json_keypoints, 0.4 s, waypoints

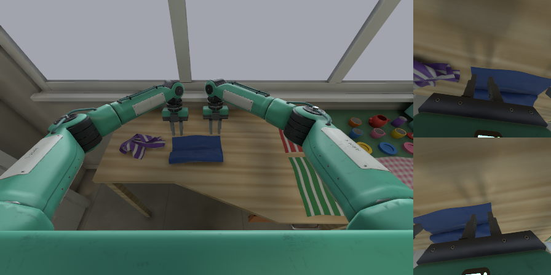R 643 -42 784, -37 -1 -93, 1 -100 1, 27. L 637 140 779, -37 0 -93, 1 -100 0, 27. Base. Head 0 52. Camera 132 0 1395, 61 0 -79, 0 -100 0
{"right": {"points": [686.5, -40.0, 896.0, 642.4, -18.4, 784.1, 642.8, -65.2, 784.6]}, "left": {"points": [681.5, 139.7, 890.5, 637.2, 116.4, 779.0, 636.8, 163.1, 779.2]}, "base": [0.0, 0.0, 0.000], "head": [-0.002, 0.907]}

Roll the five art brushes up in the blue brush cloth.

{"right": {"points": [681.7, -40.2, 872.5, 637.6, -18.6, 760.6, 638.0, -65.3, 761.1]}, "left": {"points": [677.0, 139.6, 867.8, 632.7, 116.2, 756.3, 632.3, 163.0, 756.5]}, "base": [0.0, -0.1, 0.000]}
